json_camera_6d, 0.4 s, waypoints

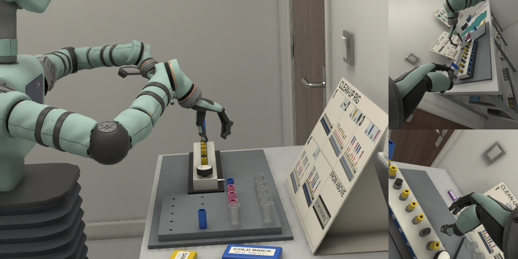R 51 16 1655, 14 95 28, 94 -21 26, 37, tips 12 15 105, 20 64 106, 6 64 105. L -90 -78 1994, 23 97 5, -60 10 79, 0, tips 28 -65 80, 24 -92 102, 5 -34 53. Base. Camera 576, -7 -96 -26
{"right": {"position": [0.051, 0.016, 1.655], "rotation": [-0.308, -0.224, 0.925, 0.942, -0.210, 0.263], "gripper": 0.037, "thumb": [0.012, 0.015, 0.105], "index": [0.020, 0.064, 0.106], "middle": [0.006, 0.064, 0.105]}, "left": {"position": [-0.090, -0.078, 1.994], "rotation": [-0.765, 0.216, -0.607, -0.601, 0.102, 0.793], "gripper": 0.000, "thumb": [0.028, -0.065, 0.080], "index": [0.024, -0.092, 0.102], "middle": [0.005, -0.034, 0.053]}, "base": [0.000, 0.000, 0.000]}

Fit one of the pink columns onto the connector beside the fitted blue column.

{"right": {"position": [0.075, 0.072, 1.502], "rotation": [-0.306, -0.221, 0.926, 0.943, -0.206, 0.263], "gripper": 0.038, "thumb": [0.012, 0.014, 0.105], "index": [0.020, 0.065, 0.106], "middle": [0.006, 0.064, 0.105]}, "left": {"position": [-0.090, -0.078, 1.993], "rotation": [-0.765, 0.217, -0.607, -0.601, 0.100, 0.793], "gripper": 0.000, "thumb": [0.028, -0.066, 0.079], "index": [0.024, -0.092, 0.102], "middle": [0.005, -0.034, 0.053]}, "base": [0.000, 0.000, 0.000]}
